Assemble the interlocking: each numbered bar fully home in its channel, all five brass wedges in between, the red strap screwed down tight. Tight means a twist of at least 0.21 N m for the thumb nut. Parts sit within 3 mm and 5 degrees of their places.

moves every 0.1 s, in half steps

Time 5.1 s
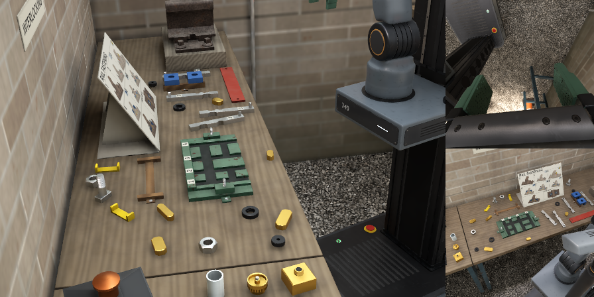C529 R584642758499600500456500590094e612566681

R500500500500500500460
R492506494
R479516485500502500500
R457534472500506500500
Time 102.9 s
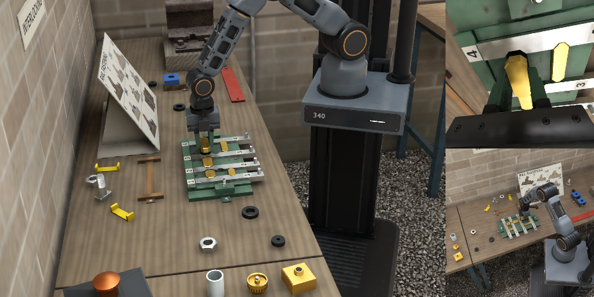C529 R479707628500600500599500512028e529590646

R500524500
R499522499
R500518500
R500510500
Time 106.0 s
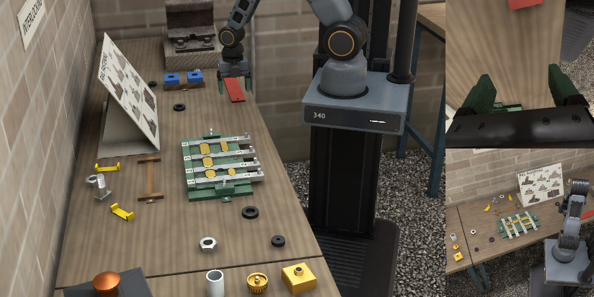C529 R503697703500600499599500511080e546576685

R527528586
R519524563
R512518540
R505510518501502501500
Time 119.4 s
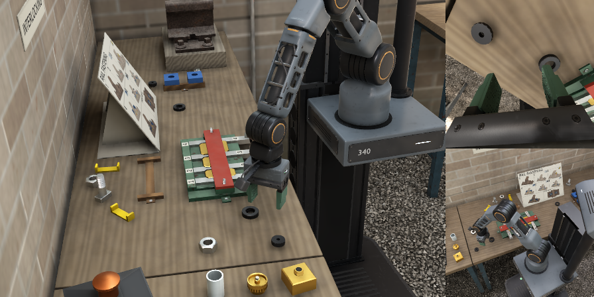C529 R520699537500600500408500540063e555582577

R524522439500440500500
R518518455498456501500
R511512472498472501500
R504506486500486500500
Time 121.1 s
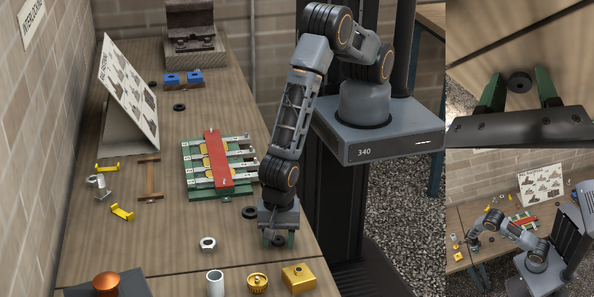C529 R524716520500600501401500512046e554598561

hold
R500500500500500500460
R500500500500500500460
R500500500500500500460
hold
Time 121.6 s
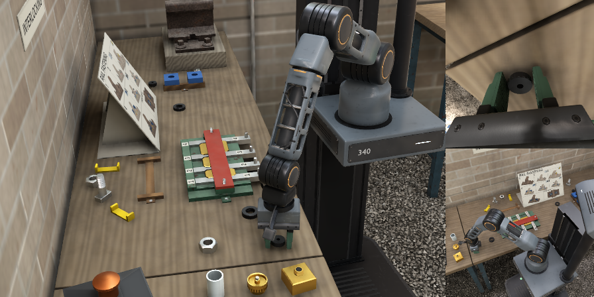C529 R524716520500600500401500512034e554598561

R500500500500500500462
hold
hold
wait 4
R500482500
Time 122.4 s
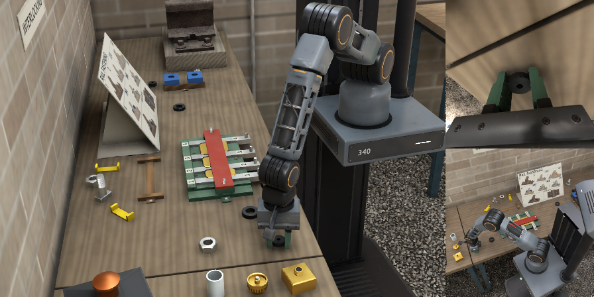C529 R524716520500600500401500512029e554598561

R500462500
R499432502
R495416510500492500500
R479420535499466498500
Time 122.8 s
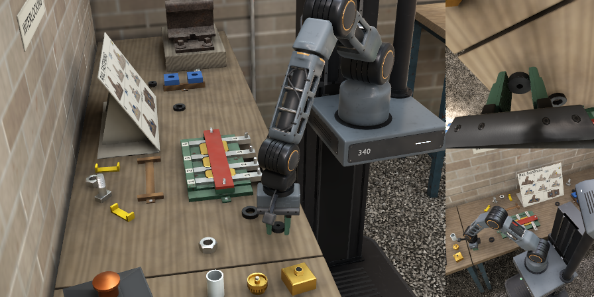C529 R524703521499600500400499510029e557589567

R463444567499440498500
R452470585500424500500
R449490590500418500500
R449500590502416499500
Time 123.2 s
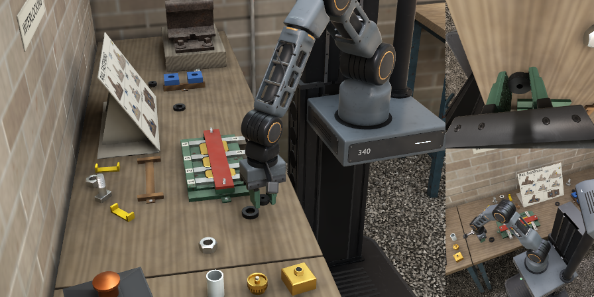C529 R516695534500600499405500468029e554582577

R448500592502414499500
R449500590500414500500
R448502592500414500500
R449508590501418502500
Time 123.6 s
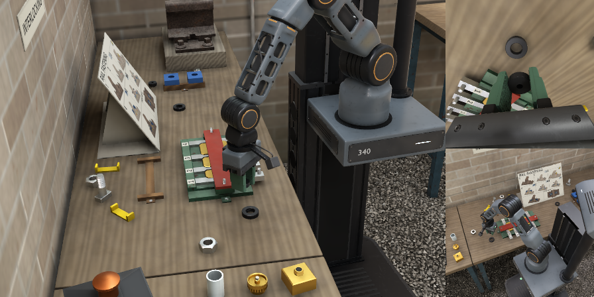C529 R505695553501600499441500419029e549581587

R450512585501418502500
R458516577500426500500
R464516563500440500500
R475514545500458500500
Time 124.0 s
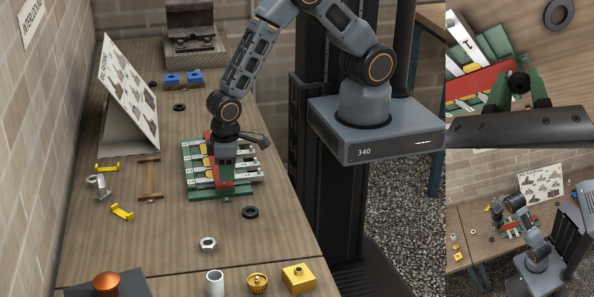C529 R494699572500600499497499400029e543583594

R483508528502472501500
R491504513502486501500
hold
hold
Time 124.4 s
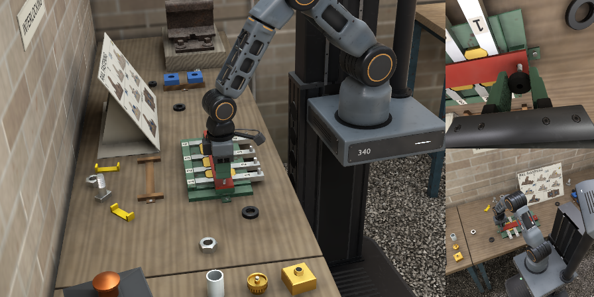C529 R492700576500600500509500400029e541584595

hold
R504506499500496500500
R503512497499492498500
R501514498
R499512498500496500500
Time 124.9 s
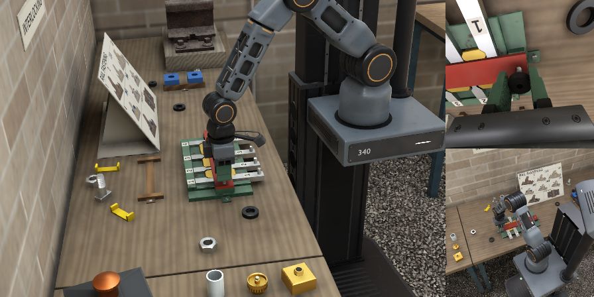C529 R492702575501600500513500401029e540585595

R502510499
R504508501
R506506500
R506506500
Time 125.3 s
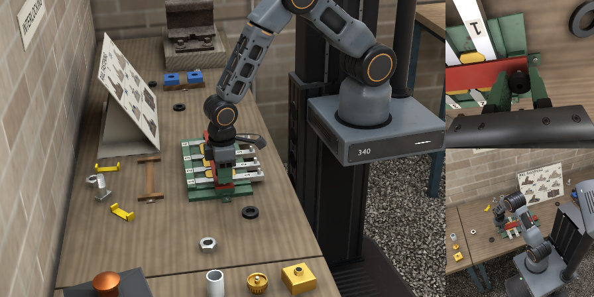C529 R493703575500600500514500401029e540585594

R502508499
R500512500
R499514498
R499508498
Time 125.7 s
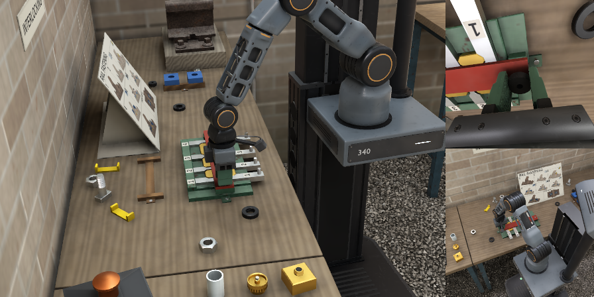C529 R493705576500600501514501401029e539586594

R499504496
hold
hold
R501504498498532501500
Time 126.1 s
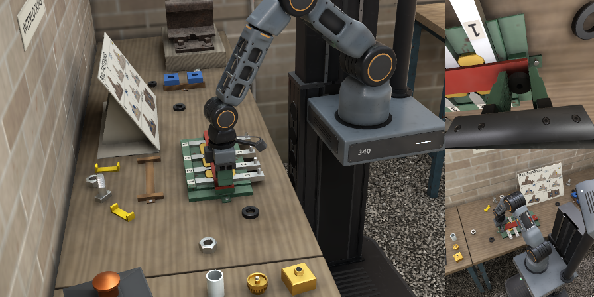C529 R493705576500600501514500401029e539586594

R501504498498566501500
R501504498500596500500
R502504499500614500500
R502504499500620500500
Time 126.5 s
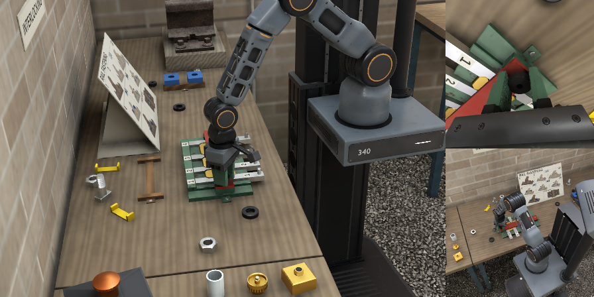C529 R493705576500600500454500411029e539586594

R502504499500624500500
R502504499500624500500
R502504499500626500500
R502504499500624500500
